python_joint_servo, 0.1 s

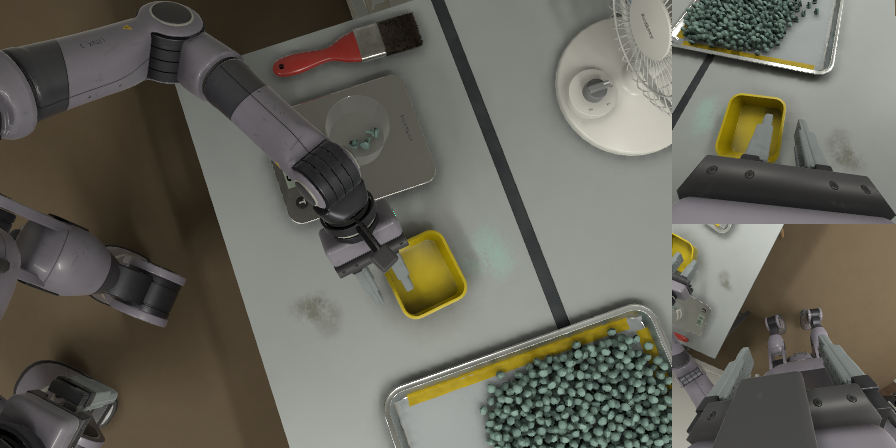R joints 134 0 -93 76 -46 97 -102, 339 42 1127, 0 0 -100, 0 -100 0, 94. L joints 22 49 -16 101 -120 65 -22, 534 326 812, 59 -31 -75, -61 -78 -15, 32. Torso joints 297. Camera 513 221 1790, -8 15 -99, 90 44 -1
right.servo_j([2.345, 0.002, -1.628, 1.327, -0.804, 1.701, -1.788])
right.gripper.move(0.094)
left.servo_j([0.387, 0.851, -0.286, 1.763, -2.098, 1.133, -0.382])
left.gripper.move(0.032)
torso.move(0.297)

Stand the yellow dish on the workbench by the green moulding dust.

left.servo_j([0.391, 0.923, -0.237, 1.887, -2.048, 1.215, -0.297])
